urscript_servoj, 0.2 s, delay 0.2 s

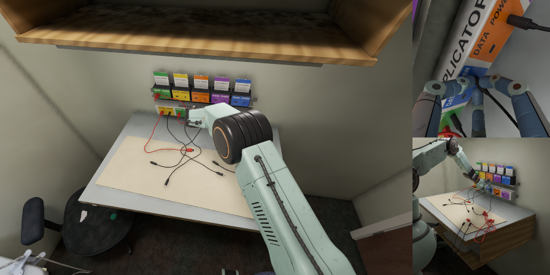R joints -32 61 64 -75 28 -85, 719 329 910, 73 -4 -68, -68 2 -73, 11, tips 0 -19 146, 11 -1 142, -10 -1 143. Torso joints 306. Base. Head 8 50. Camera 46 221 1555, 64 9 -77, 14 -99 0
servoj([-0.5501, 1.0654, 1.1174, -1.3013, 0.4865, -1.4866])
rq_move(236)
set_thumb([0.000, -0.019, 0.146])
set_index([0.011, -0.001, 0.142])
set_middle([-0.010, -0.001, 0.143])
set_torso([0.306])
set_base([0.000, 0.000, 0.0000])
set_head([0.1411, 0.8714])

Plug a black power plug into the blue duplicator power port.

servoj([-0.5447, 1.0781, 1.0842, -1.2632, 0.4879, -1.5317])
rq_move(220)
set_thumb([0.000, -0.035, 0.150])
set_index([-0.008, -0.002, 0.132])
set_middle([0.010, -0.004, 0.131])
set_base([0.000, 0.000, 0.0003])
